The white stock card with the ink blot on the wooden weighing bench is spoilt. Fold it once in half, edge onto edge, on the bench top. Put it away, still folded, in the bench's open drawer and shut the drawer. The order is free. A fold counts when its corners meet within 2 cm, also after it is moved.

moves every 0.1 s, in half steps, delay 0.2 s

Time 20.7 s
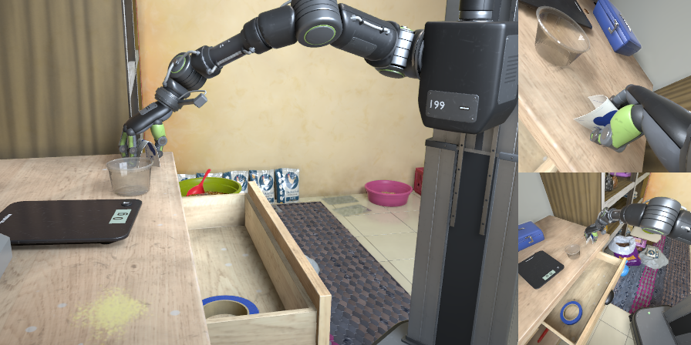C516 R437571525496600507408499461035t516525614i525575614m506577615r489574613l472573599e528496515

Rt500494499i500504499r500506499l499506498
Rt500502500i500499500m500500501r500503499
R501500503t500500501i500502499m500504500r500505499l499508497
R501496503t500501501i500501500m500502500r500502500l500505498
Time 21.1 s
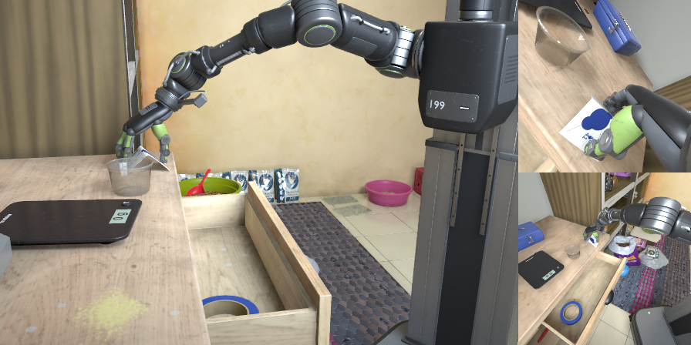C516 R437571525496600507408499461069t516506613i525592612m507591614r489590612l472586596e528496515

R501490503t500498500i500504499m500504499r500504500l500505498
R500484504t500499500m500502500
R500486504r500502500
R501492503
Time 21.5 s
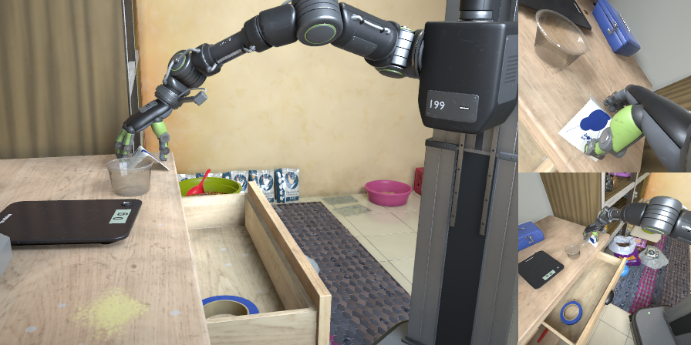C516 R437570525496600507408499461070t516507613i525593612m507593614r489593611l472592594e529496515

R501500503
hold
hold
hold
R503506499494500498500t500503500i500499500m500497500r500496500l500498501
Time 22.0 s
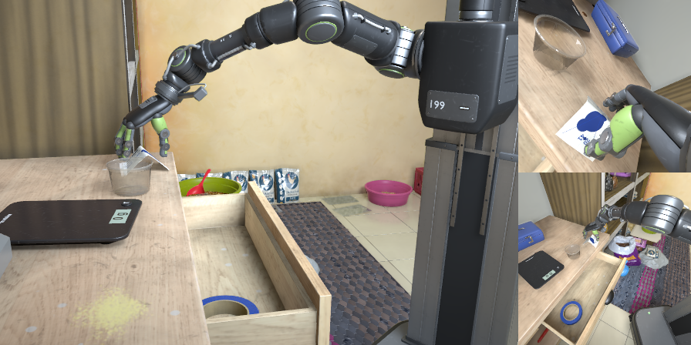C516 R437567525496600507408499461071t516506613i524591612m507595614r489595611l471593593e529495515

R504510495493500497500i500497501m500499500r500491500l500494503
R505508493494500498500t500508500i500495501m500498500
R505502493t500504500m500496500r500498500l500498501
Rt500504500m500495500r500498500l500498501
R502500501t500503500m500495500
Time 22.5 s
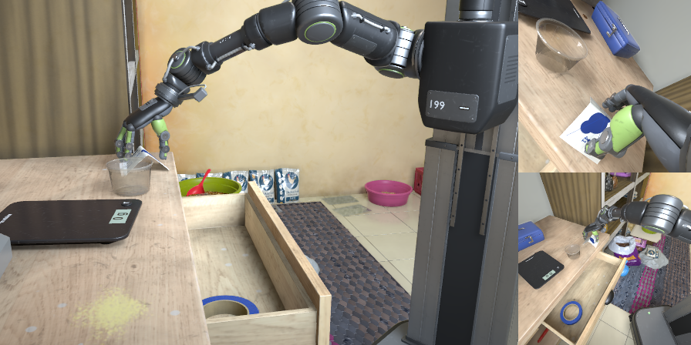C516 R438568524498600504408499461067t516508613i524588613m507593614r489589611l471590595e529495516

Rt500500499m499500500
Rt500505500i500497500m500499500r500495500l501495502
Rt500501500i501498500m500498500r500498500l501498501
Rt500505500i501497500m500495500r500496500l500496501
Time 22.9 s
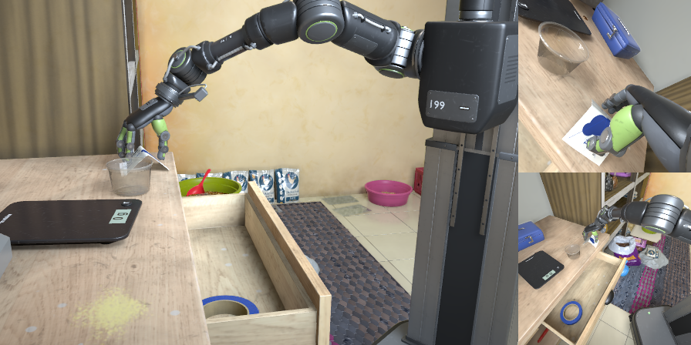C516 R438568522498600503408499461058t516513613i524585613m506589614r489586611l471586596e529495515

Rt500504500i500499500m500495500
Ri500501500m500495500
Ri500501500m500496500
hold
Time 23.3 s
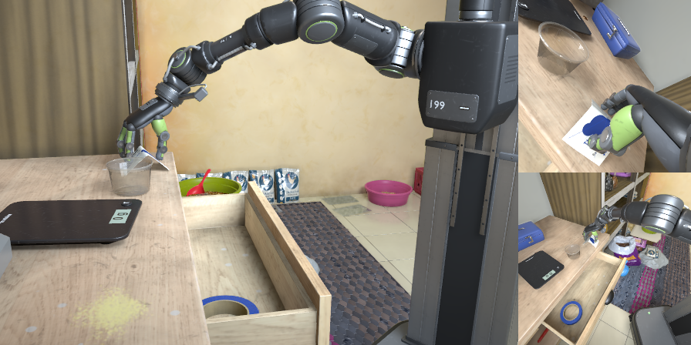C516 R438568522498600503408499461050t516517613i525582613m506584614r489582611l472580598e529495515

Rt500501500i500503500m500499500r500498500l500501500
Rt500506499i500501500m500499500r500497500
Rt500501500i500499500r500500499l500503499
Ri500497500r500501500
hold
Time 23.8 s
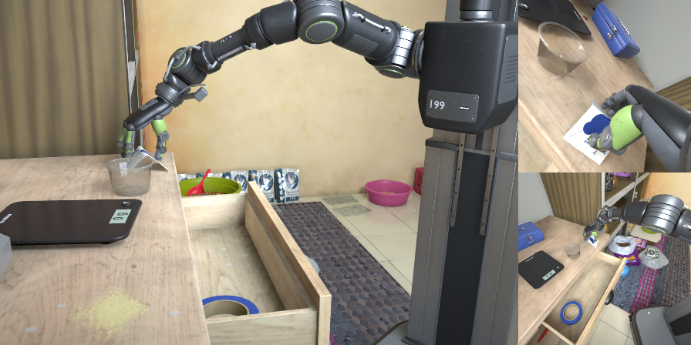C516 R438568522498600503408499461048t516519613i525585613m506581614r489581611l472579598e529495515

hold
Ri500501500
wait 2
Rt500503500i500504500m500499500r500497500l500501500
Rt500507499i500501500m500498500
Rt501512498i500498500m500497499
Ri500496500m500496499
Rt501509498i500496500r500498500l500499500
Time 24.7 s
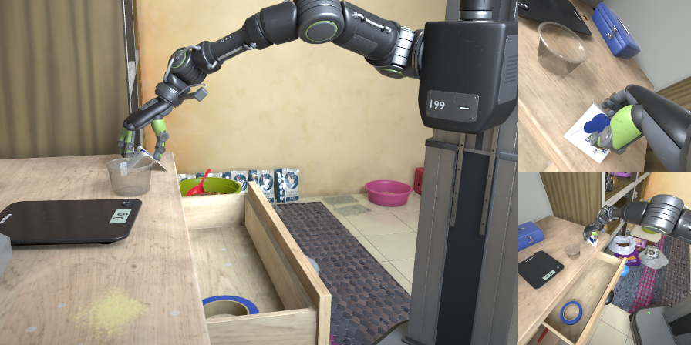C516 R438568522498600503408499461044t516523613i525585613m506580614r489579611l472579598e529495515

R501502503m500497500
hold
Rm500497500l500499500
R500500504i500498501r500499500
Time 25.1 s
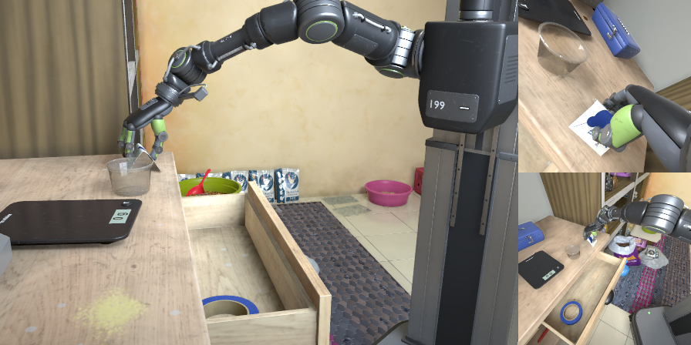C516 R438568522498600503408499461033t517530611i525581613m506578614r489577611l472578598e529495515

R500496504
R501492503t500504500m500497500r500499500
R501490503i500497500m500497500r500498500l500498501
R501490503t500505499m500496500
R500492504t500505499i500497500m500496500r500497500l500497501
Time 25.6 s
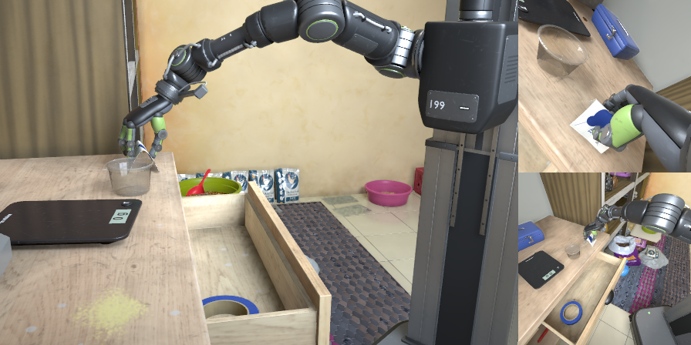C516 R438566522498600503408499461030t517532611i525580614m506576614r489577611l472578598e530494515

R500494504i500497500
Rm500497499r500498500
Rt500504499m500497499r500498500l500498500
Ri500498500m500497499r500498500
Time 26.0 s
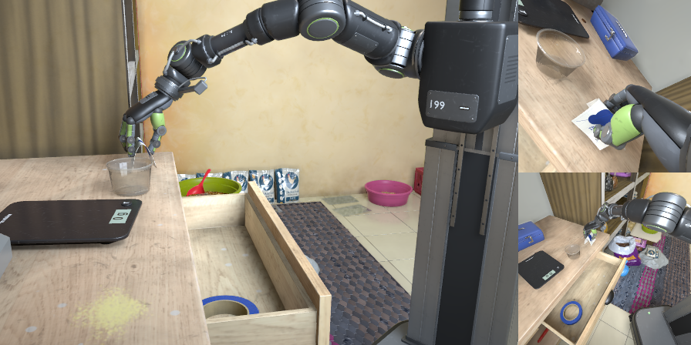C516 R438564522498600503408499461025t517535611i525577614m506574614r489574611l472575599e530493515

hold
Ri500498500m500497500
Rt500503499r500499500l500499500
Ri500498500
Rt500503499r500499500
Rm500498499r500499500
Rt500503499i500498500
R503502503495500507500m500498500
R505502504492500514500
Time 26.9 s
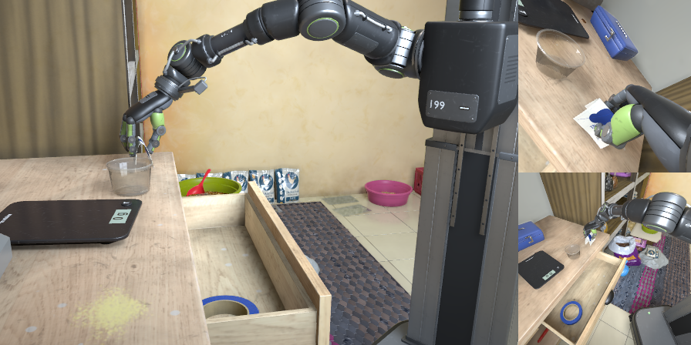C516 R438565522498600503408499461020t517537611i525575614m506571614r489571611l472572599e530493515

R507502505488500521500t500503500m500498500l500499500
R507502505485500527500r500499500
R506504507485500528500t500504499i500498500m500497499
R506504507485500528500r500498500l500498501
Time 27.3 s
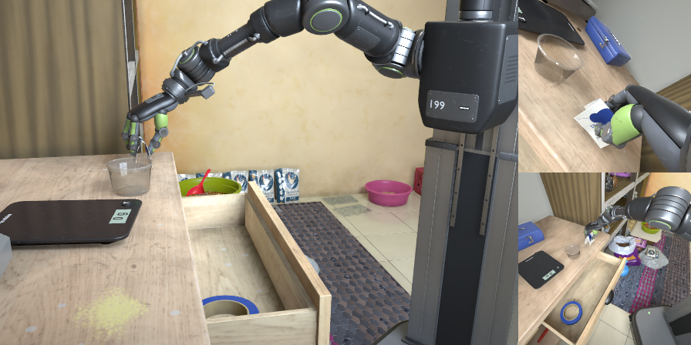C516 R439564522486599496409486461018t517537611i525574614m506570614r489570611l472572599e531490515

R504504506485500528500m500497500
R504506506484498530500t500504499i500498500m500497500
R504510506484498530500r500499500
R504514506486500531500i500498500r500499500l500499500
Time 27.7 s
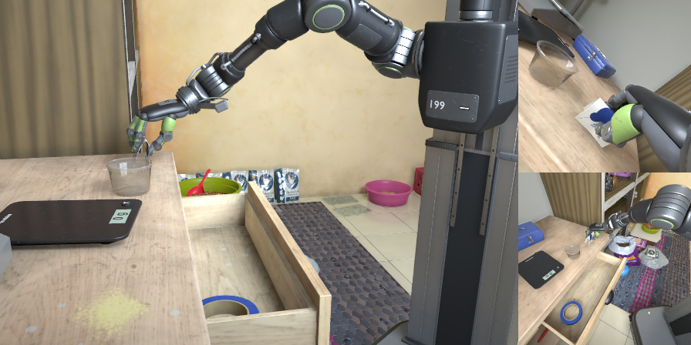C516 R439564523465593486415462464016t517539610i525573614m506569614r489568611l472570599e532489515

R504514506486502531500t501504499i500497499m500497499r500498500l500498500
R505514504486500531500m500497499
R504514506486500531500i500498500r500498500
R504516506487500529500
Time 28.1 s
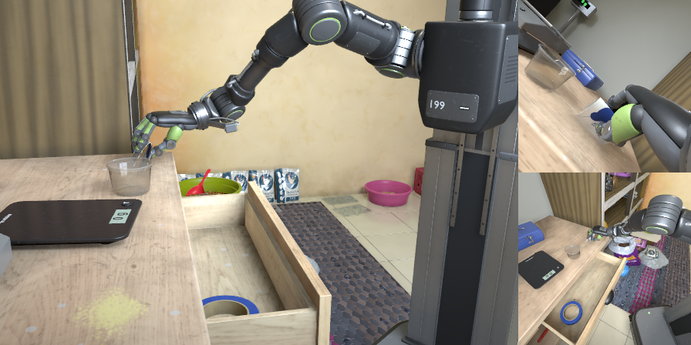C516 R440566523445580477426440469012t517541610i525570614m506567614r489567611l472568599e530495514

R502514505490500522500m500498500
R500510504494500517500
R501504503496500509500t500499500m500499500r500501500l500501500
Rt499494502m500502500r500503500l500503500
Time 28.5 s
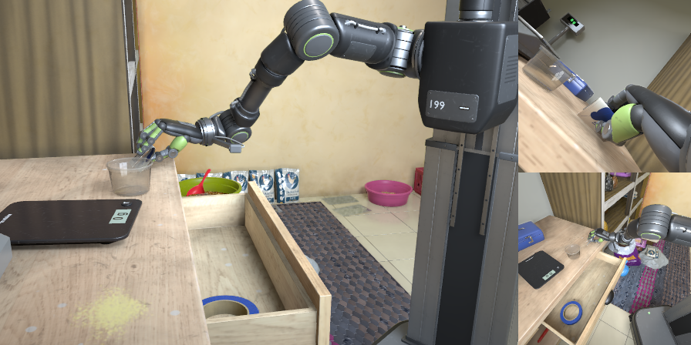C516 R440568523431566471439425474011t517541610i525570614m506566614r489566611l472568599e526502516

Rt499490503i500501500m500504501r500505500l500504500
Rt499490502m500504500
Rt500492501m500503500
Ri500501500
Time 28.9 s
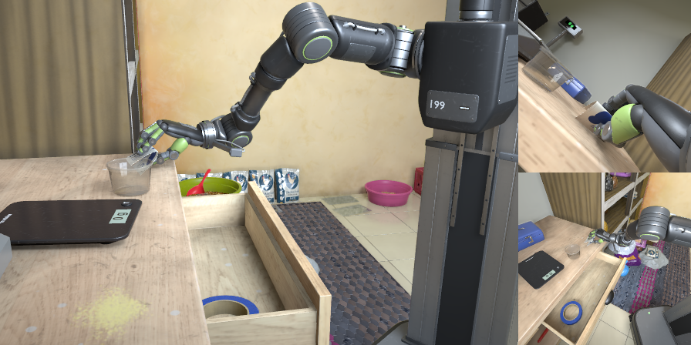C516 R441568523429564470441423475019t516534613i525570614m506569614r489569611l472571599e526504516

Rt500499500
Rt500501500
Rt500502500
R497504501m500499500
Ri500502500
hold
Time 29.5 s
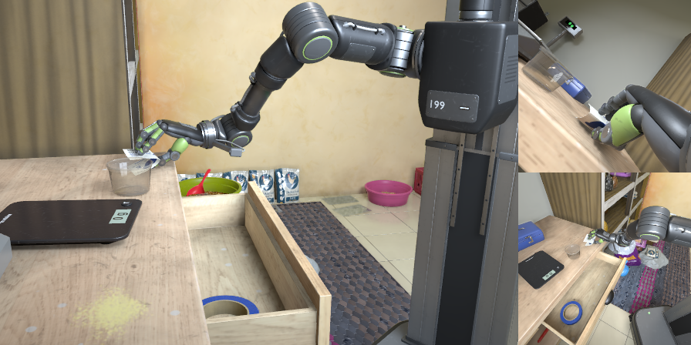C516 R441568523429564470441423475025t516529613i525569614m506571614r489571611l472572599e526504516

hold
R515488510t500501500i500503500
R528476515
R530470516501500498500t500502500
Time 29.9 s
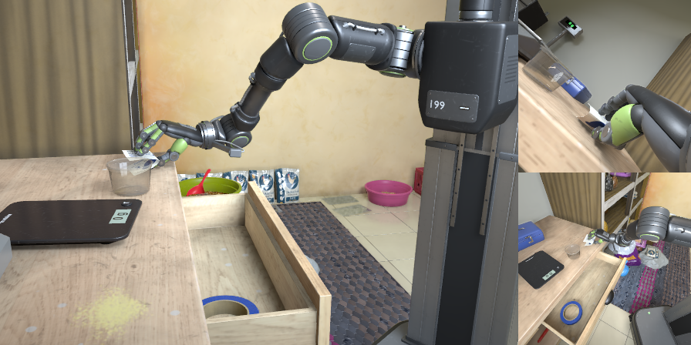C516 R440569523429564470441423475024t516529613i525569614m506570614r489571611l472572599e526504516

R524474511502500494500i501501500m500499500r500499500l500499500
R510484506506500485500t500502500
R500492500510498474500t500502500i501500500m500498500r500498500l500498500
R494494498512500468500t500505499i500497500m501500500r500493500l500494500e533470476
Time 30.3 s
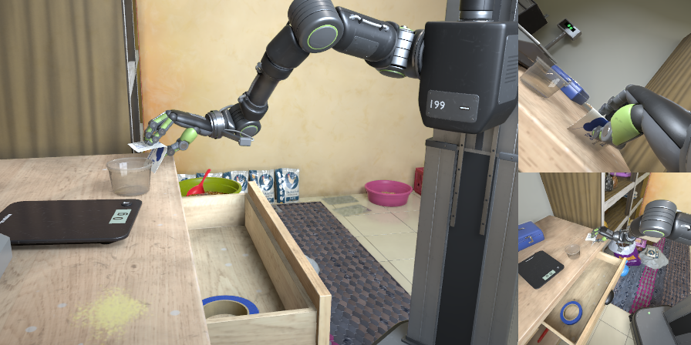C516 R446563525430566471439425475023t516530613i525568613m506570614r489571611l472571599e528498515

R493492497515500467500t501509497i499495499m500499499r500493500l500494500
R491494495515500467500t501512496i499494498m500498499r500494500l500495500
R491496495512500468500t501510497i499495499
R491500495513500466500m500498500
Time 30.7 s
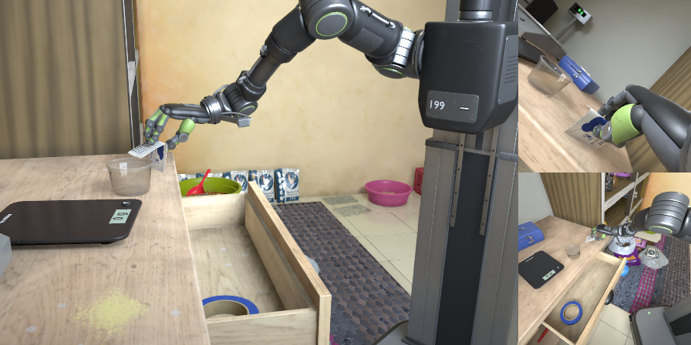C516 R446562524447581477425442468017t516534613i525565613m507569614r489565611l472566599e533491512

R491500496515500467500
R491502496515500467500
R493504495515500467500t500505498i500496499m500499500r500498500l500499500
R491504495514500469500l500498500
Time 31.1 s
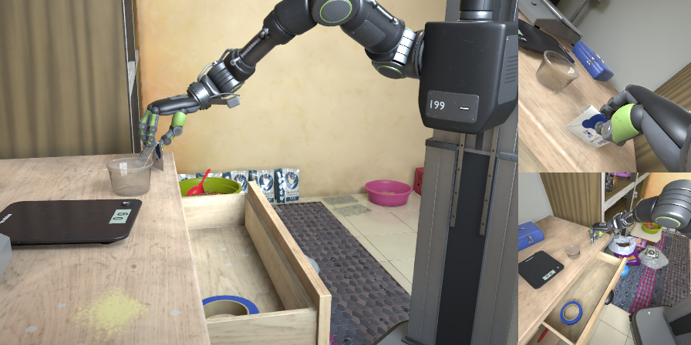C516 R445561523468594486414465464009t517540611i524563613m506566613r489563612l472564599e535486514

R493504497513500471500i500496499m500499500
R494506498512500475500r500498499
R496506499508500479500
hold
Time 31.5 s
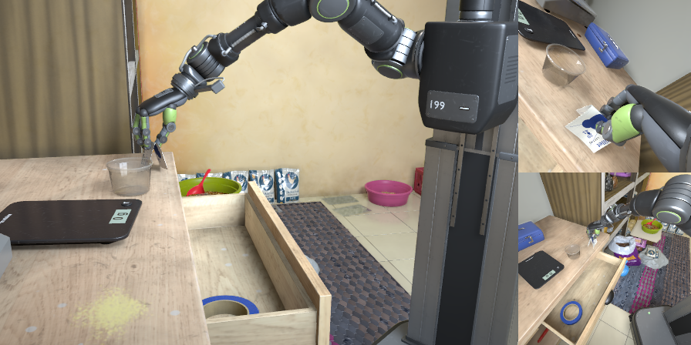C516 R443562522490599496408490462007t517541611i524562612m506566613r489562612l472563599e534485516

Rt501505499r500499500
R502502505500500500500
hold
Ri500496499m500499500r500498500
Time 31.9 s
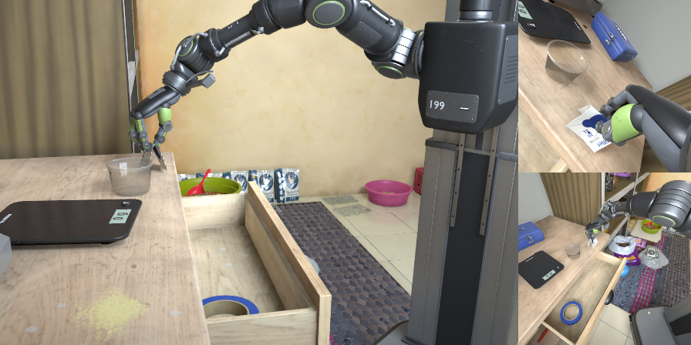C516 R443562521499600500408499461007t517541611i524562612m506565613r489562611l472562599e533487516

R502506501t501507498i500495499l501499500
R510514491500504500500t501508497m500498500
R519524479500510500500i499494499r500498500
R523536473500514500500t501508497i499494498m500498500r500498500l500498500
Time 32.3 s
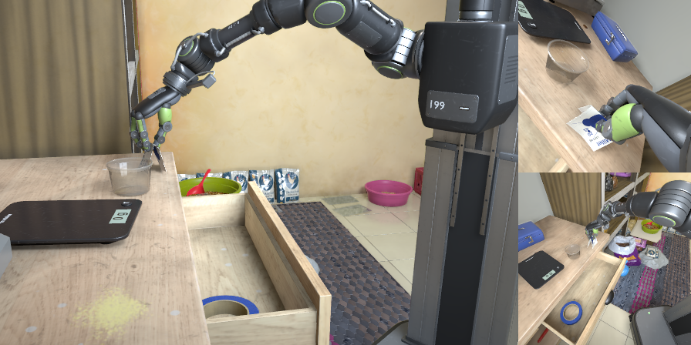C516 R443562521499600500408499462005t517542611i525561612m506564613r489561611l472562599e533487516

R523542474500512500500i499494498m500498500
R514542486500508500500t501508497
R505538498
R501534503r500497499
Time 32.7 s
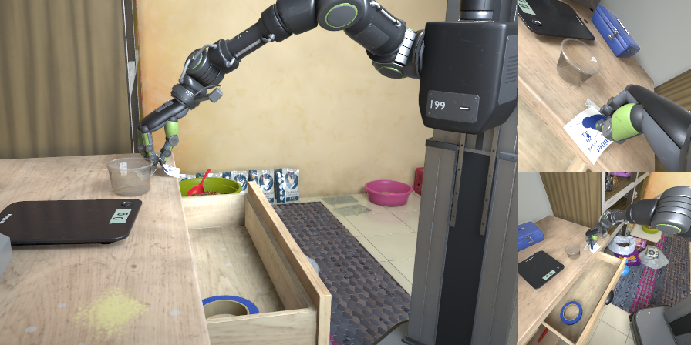C516 R448569515499600500405499470004t517542611i524561612m506563613r489561612l472560599e537488510

R500528504
R500522504
R500518504
R500500504
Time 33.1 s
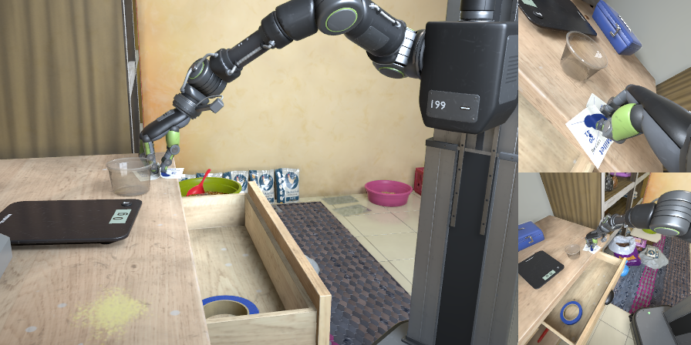C516 R448573515498600500404498471002t517543611i524560612m506562613r489560612l472560599e536490510

R500484506
R495478524499500497500
R492484538
R492506533
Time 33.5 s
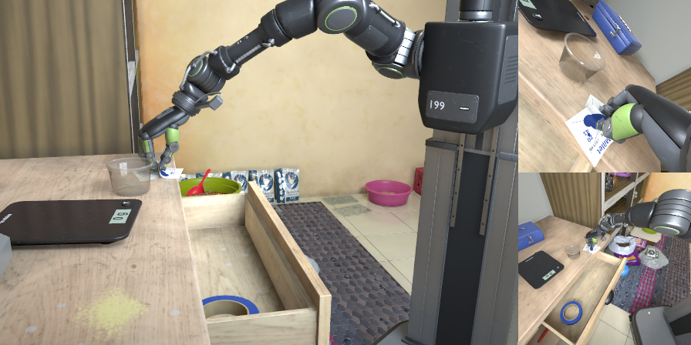C516 R448572515499600500404499471001t517543611i524560612m506562613r489560612l472560599e536489510

R495526518
R500534506
R501528503
R503520503
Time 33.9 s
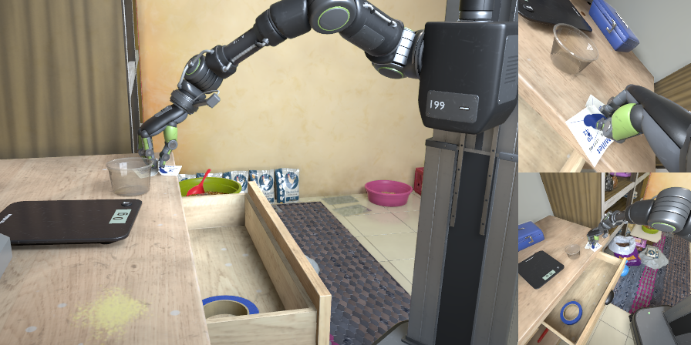C516 R446572520500600500404500471001t517544611i524560612m506562613r489560612l472560599e534490512

R501518503
R501502503
R500484506
R496478522
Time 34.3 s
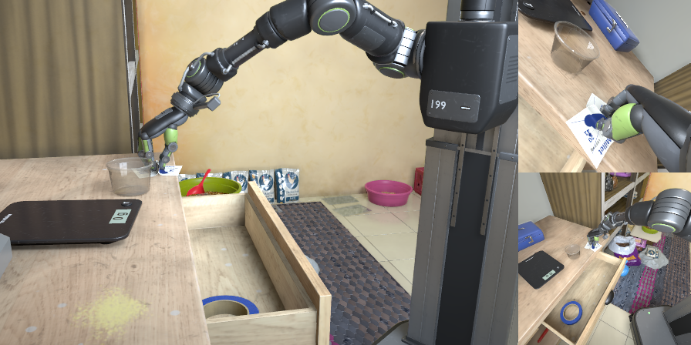C516 R446573520499600500404499471002t517543611i524560612m506562613r489560612l472560599e533491513

R493484536
R495508530
R497528514
R499532504
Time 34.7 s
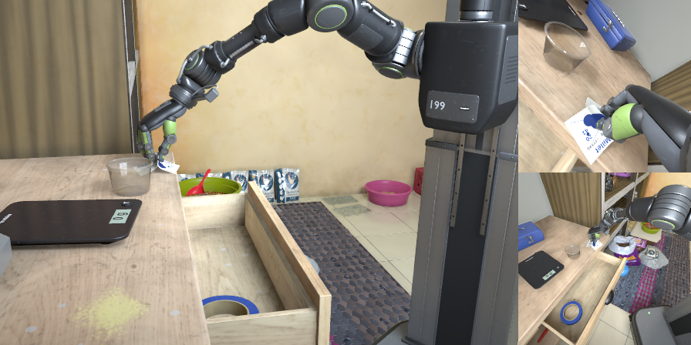C516 R445569524500600500404500471001t517544611i524560612m506562613r489560612l472560599e533489514

R500528504
hold
R500518504
R500502504
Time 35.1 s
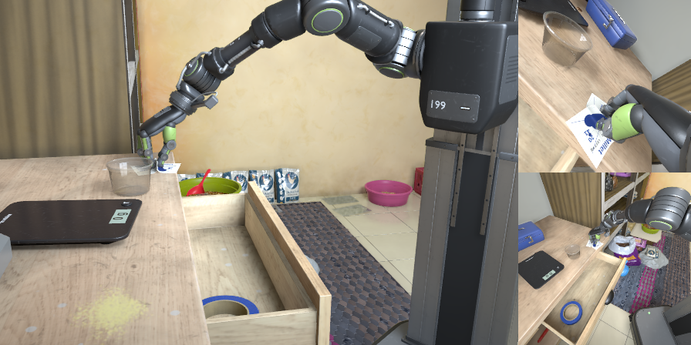C516 R445573525499600500404499471001t517543611i524560612m506562613r489559612l472560599e531491515

R499484502
R492470493
R487462484
R481468478
